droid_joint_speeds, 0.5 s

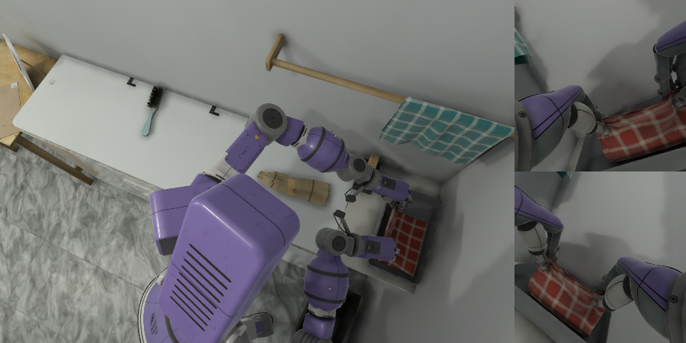R joints 51 -1 -61 91 -34 -93 82, 528 48 923, 44 -6 -90, 80 -42 42, 0, tips 14 39 125, 22 51 126, 4 51 126, -13 47 122. L joints 92 50 -103 84 -2 -3 93, 610 155 922, 31 -33 -89, -80 42 -43, 0, tips 16 -37 127, 23 -51 126, 4 -52 128, -13 -47 122. Torso joints 484. Base. Camera 195 -21 1965, 1 37 -93, 97 -24 -8

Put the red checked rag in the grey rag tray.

[0.01, 0.01, 0.13, -0.12, 0.14, 0.10, 0.01, 1.00, 0.000, 0.000, 0.000, 0.000, 0.000, 0.000, 0.000, 0.000, 0.000, 0.000, 0.000, 0.000, 0.20, -0.27, -0.34, -0.29, 0.14, 0.14, 0.10, 1.00, 0.000, 0.000, 0.000, 0.000, 0.000, 0.000, 0.000, 0.000, 0.000, 0.000, 0.000, 0.000, 0.000, 0.000, 0.000, 0.000]
